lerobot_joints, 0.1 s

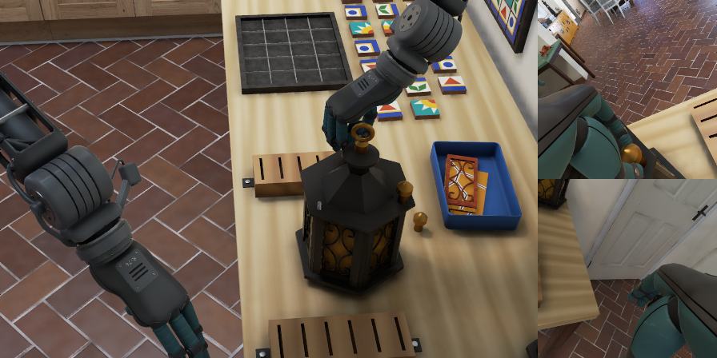R joints -45 15 0 119 13 -35 -4, 265 -260 1005, 1 0 -100, 99 17 1, 96, tips 15 -12 123, 21 106 124, 4 106 125, -13 107 122. L joints 9 62 -74 115 70 -39 -76, 150 175 995, 1 0 -100, 38 93 0, 11, tips 15 -28 124, 16 -65 125, 6 -43 74, -10 -40 66. Torso joints 702. Base. Camera 733 -498 1752, -55 47 -69, 65 76 0
{"right_j1.pos": -45.3, "right_j2.pos": 14.6, "right_j3.pos": -0.2, "right_j4.pos": 118.8, "right_j5.pos": 13.2, "right_j6.pos": -35.3, "right_j7.pos": -4.0, "right_grip.pos": 100, "right_thumb_x.pos": 14.9, "right_thumb_y.pos": -12.0, "right_thumb_z.pos": 123.1, "right_index_x.pos": 21.1, "right_index_y.pos": 105.7, "right_index_z.pos": 124.2, "right_middle_x.pos": 3.9, "right_middle_y.pos": 106.3, "right_middle_z.pos": 125.3, "right_ring_x.pos": -12.5, "right_ring_y.pos": 106.7, "right_ring_z.pos": 121.6, "left_j1.pos": 8.6, "left_j2.pos": 61.9, "left_j3.pos": -73.6, "left_j4.pos": 114.6, "left_j5.pos": 70.5, "left_j6.pos": -38.6, "left_j7.pos": -75.9, "left_grip.pos": 11, "left_thumb_x.pos": 14.9, "left_thumb_y.pos": -28.1, "left_thumb_z.pos": 124.5, "left_index_x.pos": 15.7, "left_index_y.pos": -64.6, "left_index_z.pos": 125.1, "left_middle_x.pos": 6.1, "left_middle_y.pos": -43.5, "left_middle_z.pos": 73.7, "left_ring_x.pos": -9.8, "left_ring_y.pos": -40.4, "left_ring_z.pos": 65.7, "t1.pos": 701.6, "forward.pos": 0.0, "left.pos": 0.0, "turn_left.pos": 0.0}

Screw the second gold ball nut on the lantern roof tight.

{"right_j1.pos": -45.4, "right_j2.pos": 14.7, "right_j3.pos": -0.2, "right_j4.pos": 118.8, "right_j5.pos": 13.3, "right_j6.pos": -35.3, "right_j7.pos": -4.0, "right_grip.pos": 100, "right_thumb_x.pos": 14.9, "right_thumb_y.pos": -12.0, "right_thumb_z.pos": 123.1, "right_index_x.pos": 21.1, "right_index_y.pos": 105.6, "right_index_z.pos": 124.3, "right_middle_x.pos": 3.9, "right_middle_y.pos": 106.3, "right_middle_z.pos": 125.3, "right_ring_x.pos": -12.6, "right_ring_y.pos": 106.7, "right_ring_z.pos": 121.6, "left_j1.pos": 9.9, "left_j2.pos": 61.1, "left_j3.pos": -74.2, "left_j4.pos": 114.1, "left_j5.pos": 71.6, "left_j6.pos": -41.4, "left_j7.pos": -79.3, "left_grip.pos": 0, "left_thumb_x.pos": 17.9, "left_thumb_y.pos": -53.1, "left_thumb_z.pos": 116.0, "left_index_x.pos": 18.7, "left_index_y.pos": -44.1, "left_index_z.pos": 117.7, "left_middle_x.pos": 6.1, "left_middle_y.pos": -43.4, "left_middle_z.pos": 71.3, "left_ring_x.pos": -9.8, "left_ring_y.pos": -40.4, "left_ring_z.pos": 63.3, "t1.pos": 701.5, "forward.pos": -0.1, "left.pos": -0.1, "turn_left.pos": 0.0}
